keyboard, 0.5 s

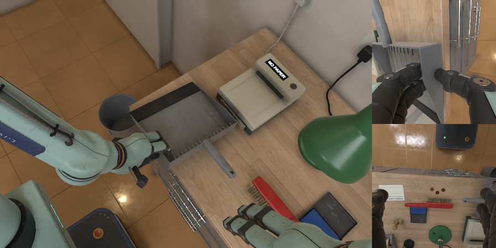R 164 452 -21, 0 100 0, -59 0 81, 152, tips 0 -92 177, 15 90 178, -15 90 178. L -32 748 255, 46 82 33, -67 57 -48, 0, tips 0 12 175, 15 -10 179, -15 -11 179. Camera 1737, 6 91 42, 100 -6 0

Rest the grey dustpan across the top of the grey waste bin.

L> d4 r14 w4
